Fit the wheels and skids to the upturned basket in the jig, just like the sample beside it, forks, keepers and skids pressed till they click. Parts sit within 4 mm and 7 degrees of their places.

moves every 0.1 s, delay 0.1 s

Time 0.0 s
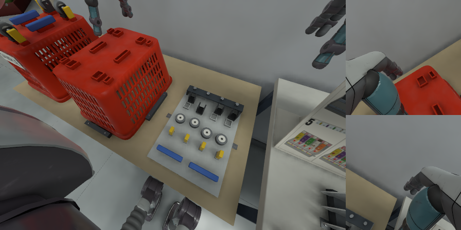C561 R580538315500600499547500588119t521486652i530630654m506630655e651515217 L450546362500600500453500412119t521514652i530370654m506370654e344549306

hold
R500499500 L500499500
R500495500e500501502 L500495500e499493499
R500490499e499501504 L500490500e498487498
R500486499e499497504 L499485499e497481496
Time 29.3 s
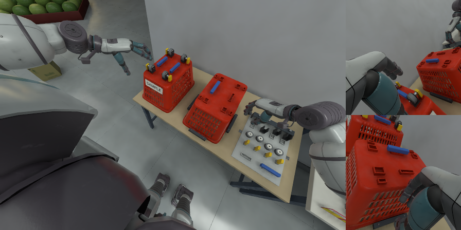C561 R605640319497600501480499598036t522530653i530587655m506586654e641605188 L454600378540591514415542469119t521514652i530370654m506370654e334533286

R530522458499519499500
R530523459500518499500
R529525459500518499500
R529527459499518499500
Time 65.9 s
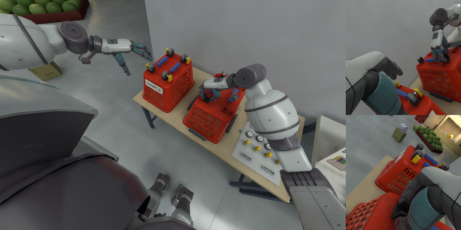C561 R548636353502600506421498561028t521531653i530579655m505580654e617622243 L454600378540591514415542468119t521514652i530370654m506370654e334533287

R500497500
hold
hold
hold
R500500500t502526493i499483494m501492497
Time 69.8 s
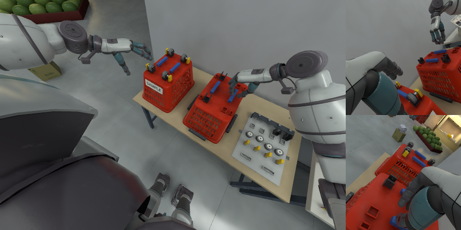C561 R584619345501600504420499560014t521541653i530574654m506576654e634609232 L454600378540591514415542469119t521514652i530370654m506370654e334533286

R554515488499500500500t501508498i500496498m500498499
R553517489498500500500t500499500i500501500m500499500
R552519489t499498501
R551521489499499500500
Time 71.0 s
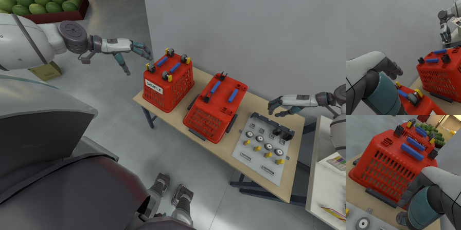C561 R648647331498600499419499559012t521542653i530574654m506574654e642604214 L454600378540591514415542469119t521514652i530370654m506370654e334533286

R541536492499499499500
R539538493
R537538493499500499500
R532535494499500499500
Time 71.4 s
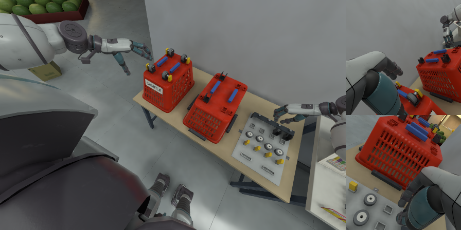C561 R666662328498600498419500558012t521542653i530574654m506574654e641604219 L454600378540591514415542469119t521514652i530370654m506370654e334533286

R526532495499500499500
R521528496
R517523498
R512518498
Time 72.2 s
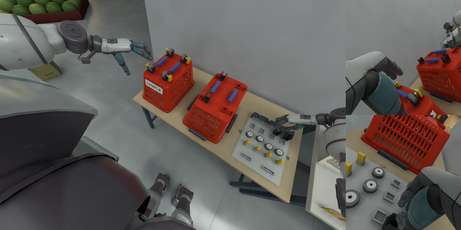C561 R682682324498600496419500558012t521542653i530574654m506574654e638603232 L454600378540591514415542469119t521514652i530370654m506370654e334533286

hold
R499502501
R499505501
R499509501501500500500
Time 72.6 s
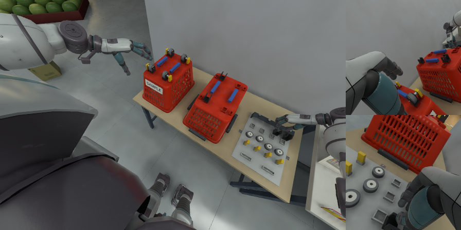C561 R682682325499600496419501558012t521542653i530574654m506574654e638603233 L454600378540591514415542469119t521514652i530370654m506370654e334533286

R499512501
R499513500
R500513500500500499500
R500510500
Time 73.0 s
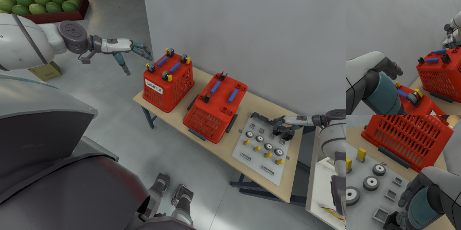C561 R681687325498600497419500558012t521542653i530574654m506574654e636604234 L454600378540591514415542469119t521514652i530370654m506370654e334533286

R499507500
R500503500
hold
Rt500499500
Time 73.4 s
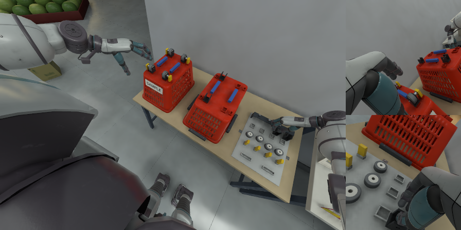C561 R681690325499600497419501558012t521542653i530574654m506574654e636605236 L454600378540591514415542469119t521514652i530370654m506370654e334533286

hold
Rt501500500i500499500m500499500
R500501500i500496500m500495500
R500502500500500501500
Ri500496500m500495500
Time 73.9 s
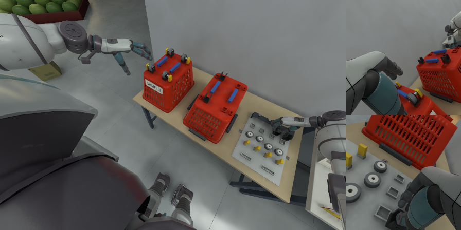C561 R681690325499600497419501558009t522542653i530572654m506571654e636605236 L454600378540591514415542469119t521514652i530370654m506370654e334533286

Ri500496500m500495500
Ri500496500m500495500
Ri500495500
Rt500509497i500496498m500499498
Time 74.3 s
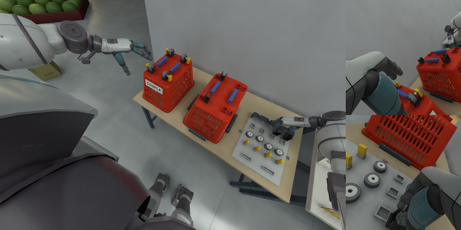C561 R681690325498600497419501558004t522542653i530567655m506566655e635605237 L454600378540591514415542469119t521514652i530370654m506370654e334533286

Rt502522493i499489495m501495497
Rt503532487i499483491m501491495
Ri499481491m501490495
Rt504530487i500480490m500488494
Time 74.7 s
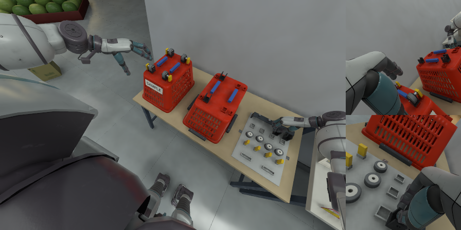C561 R681690325498600497419501558000t522546652i529566654m506566654e635605237 L454600378540591514415542469119t521514652i530370654m506370654e334533286

Rt504529488
R500497501m501491496
R501491501
R501482501
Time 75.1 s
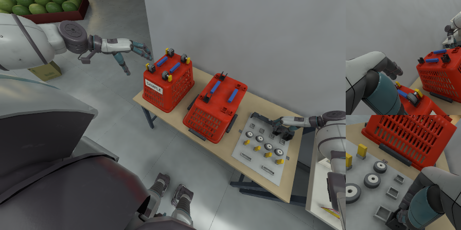C561 R681690325498600497419501558000t521546652i525566653m506564654e635605237 L454600378540591514415542469119t521514652i530370654m506370654e334533286

R499475501
R495468504
R491462507e509494484
R485458512501500501500
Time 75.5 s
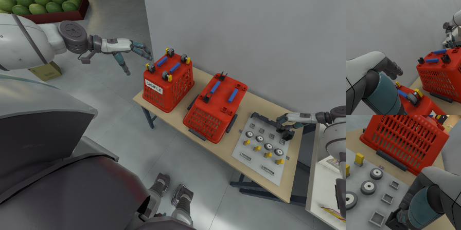C561 R680678326499600497419501558000t521546652i525566653m506564654e638604232 L454600378540591514415542469119t521514652i530370654m506370654e334533286

R480456515t503530488i503479491m500491495
R475456519501500501500
R473458521501500501500
R471460523t502531487i495486493m501488494
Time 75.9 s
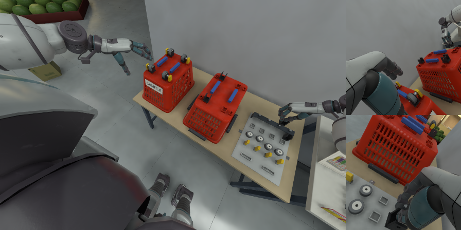C561 R671659333499600498419500558000t522545653i535562653m506566655e640602227 L454600378540591514415542469119t521514652i530370654m506370654e334533286

R469462524501500502500
R467463525
R466465525501500501500i497482491m501488493e499495512
R465466526e499494514
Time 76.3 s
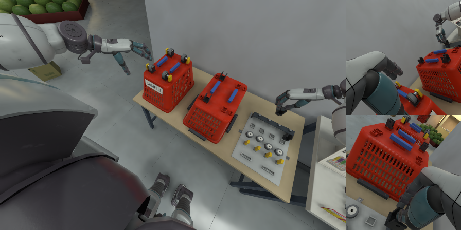C561 R657644343497600499419498558000t522546652i530566654m506566655e640600230 L454600378540591514415542469119t521514652i530370654m506370654e334533286

R465468526501499501500
R463470527i503479490m500490495
R463471528501500501500
R461472529501500501500
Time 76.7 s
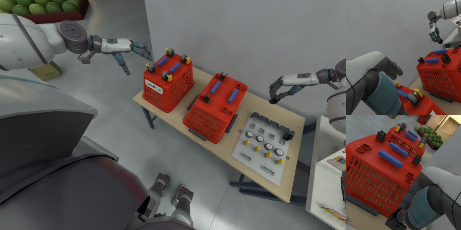C561 R644632353497600500418498558000t521546652i527566654m506564653e639598237 L454600378540591514415542469119t521514652i530370654m506370654e334533286

R461475528501500501500
R460477529i499481491m502490495
R459480529501500501500
R458484530502499501500
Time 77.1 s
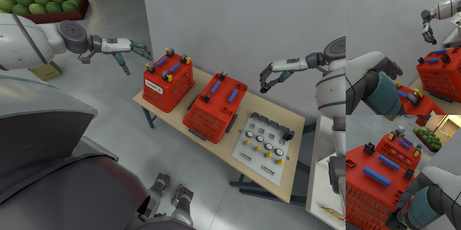C561 R626620367496600501418496558000t521546653i532565654m505566654e635597248 L454600378540591514415542469119t521514652i530370654m506370654e334533286

R458488530i496483492m501488493
R462497528
R467505524
R475514518
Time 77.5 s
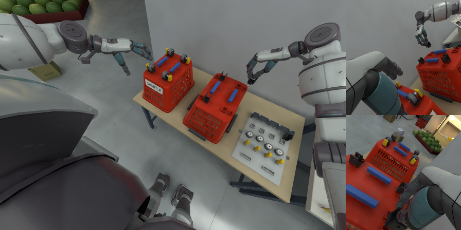C561 R609616379495600502418495557000t522546653i533565654m506566654e629597259 L454600378540591514415542469119t521514652i530370654m506370654e334533286

R483519511
R491519506501500501500
R496517502
R499512500t503530487i496482492
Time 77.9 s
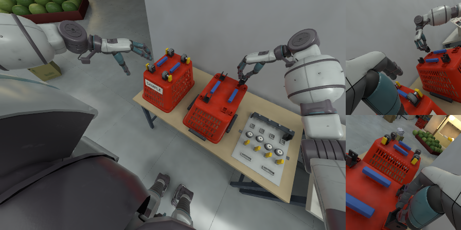C561 R602624383495600502418494557000t522546653i533565654m506566654e624600263 L454600378540591514415542469119t521514652i530370654m506370654e334533286

hold
hold
hold
R500503500502502498500e504500495
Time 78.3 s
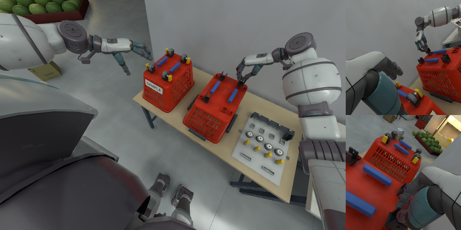C561 R602626383495600503418494557000t522546653i533565654m506566654e623601263 L454600378540591514415542469119t521514652i530370654m506370654e334533286

R500505501504503496500
R499506500505503496500
R499506499504503498500
R500505500503502499500
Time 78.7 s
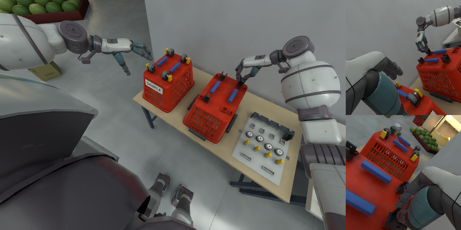C561 R602628384499600508420495560000t522546653i533565654m506566654e624602260 L454600378540591514415542469119t521514652i530370654m506370654e334533286

R500505500
R499507500t504530487i496482491
R500508500
R500508500
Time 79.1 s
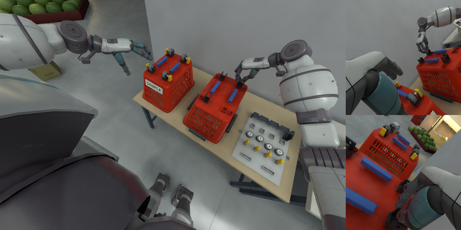C561 R602631384500599510421494560000t523545653i536564654m506566654e624604258 L454600378540591514415542469119t521514652i530370654m506370654e334533286

R500509500
R500511499
R500514499
R501514499
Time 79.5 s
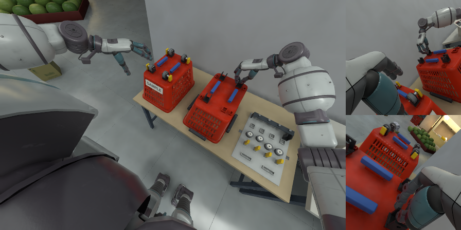C561 R602632385500599511421494561000t523545653i537563653m506565653e624605258 L454600378540591514415542469119t521514652i530370654m506370654e334533287

Rt503532486i492486493m501490496
R501508499
R501503499
R502500501i500483492
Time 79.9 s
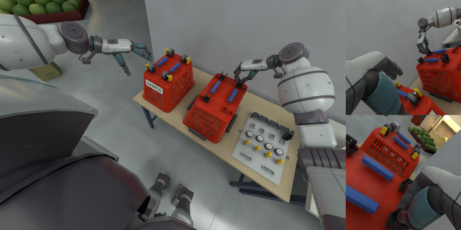C561 R602632384500599510421494560000t520545652i528564653m506566654e624605258 L454601378540591514415542468119t521514652i530370654m506370654e334533287

R502497502
hold
hold
hold
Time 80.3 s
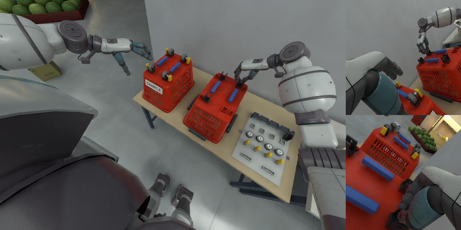C561 R602632383500600510420494560000t520546652i528565653m506567655e624605257 L454600378540591514415542469119t521514652i530370654m506370654e334533286

hold
hold
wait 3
R501501500t504524491i501485493m500490495
R501503500t501510497i501494498m500496498
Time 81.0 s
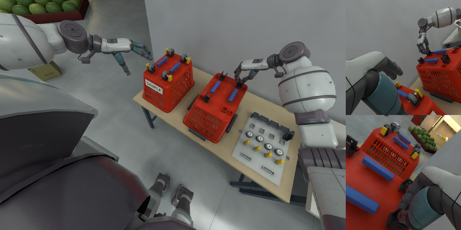C561 R602632384500600510420494560000t520546652i528565653m506567655e624605258 L454600378540591514415542469119t521514652i530370654m506370654e334533286

R501504501t500499500i500501500m501500500
R501503501m501501500
R501502500i499501500m500501500
R501501500t500499500m500501500
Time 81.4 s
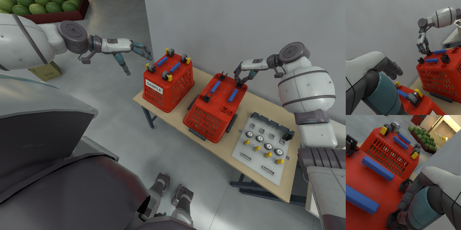C561 R602632384500599510421494560002t520544652i528566654m506568655e624605258 L454600378540591514415542469119t521514652i530370654m506370654e334533287

Rt500497500i500502500m500503500
R501501500500500500500t500492500i500508500m500508500
Rt501489501i501511501m500510500
R501500500t501488501i502509501m500507500
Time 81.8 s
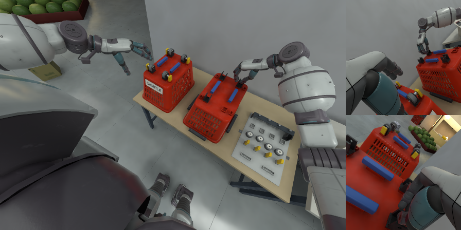C561 R602632384500600510421494560009t520543652i528572653m506574655e624605258 L454600378540591514415542469119t521514652i530370654m506370654e334533286

Rt501489502
Rt501494502i501499501m500497500
R503496498t501501501i500498500m500498500
R503491498t502512497i500492497m500495498
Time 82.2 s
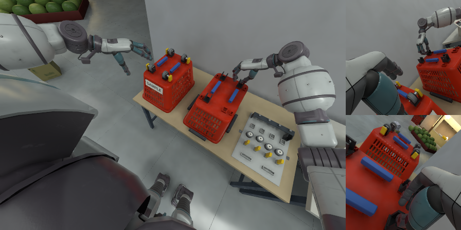C561 R602632384500600510420494560019t521539652i529578655m506578655e624605258 L454600378540591514415542469119t521514652i530370654m506370654e334533286

R502483499t503521493i500486495m500493497
R500478500t502522492i500487495m500494497
R499480500t501514495m500495498
R499483500t500504499i500496499m500499500
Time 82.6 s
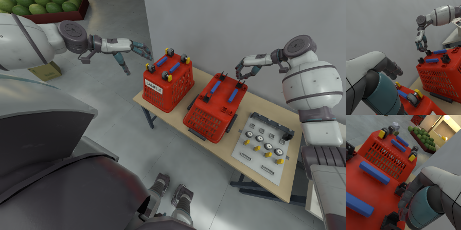C561 R602625384500599510421494560000t522554648i530568652m506570652e625603259 L454600378540591514415542469119t521514652i530370654m506370654e334533287

R500486500t499486505i500508503m500505503
R501489500i500507503
R501494500t499489503
hold
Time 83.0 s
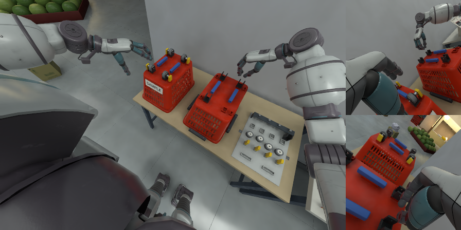C561 R602619384500600510421494560011t521543653i530575654m506574654e626601260 L454600378540591514415542469119t521514652i530370654m506370654e334533286

Rt500499500i500499500
Ri500499500
R501501499t500498500i500502500m500503500
R505501496t500495500i500506500m500506500
R511501491t500492500i500509500m500509500
R519501486501500499500t500490500i500510500m500510500
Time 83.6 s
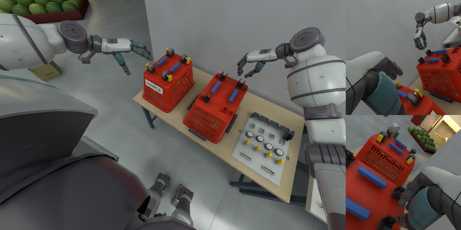C561 R603619383500600510421494560018t521539653i530577655m506577654e626600259 L454600378540591514415542469119t521514652i530370654m506370654e334533286

R525502481502501498500t500489500i500510500m500511500
R530504476503501497500t500490500i500510500m500510500
R535507472503501496500
R539510469504501495500i500503500
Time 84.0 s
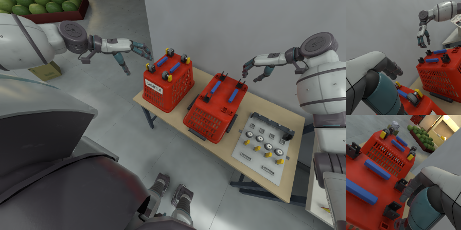C561 R613620376503599513421495561043t521526653i530590655m506591654e631602250 L454600378540591514415542469119t521514652i530370654m506370654e334533286

R540513468506501494500
R541515467506502494500
R541517467506502493500
R541518467506502493500
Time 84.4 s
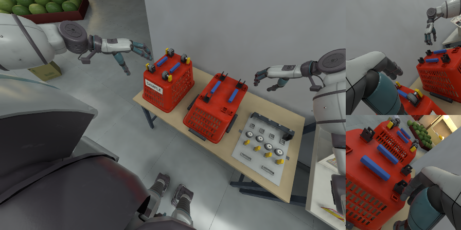C561 R629625363511597520422496562049t521523653i530593655m506594654e637604233 L454600378540591514415542469119t521514652i530370654m506370654e334533286

R539521468506502493500
R539522469506502494500
R539524469506501494500
R538526469506501493500e504499456
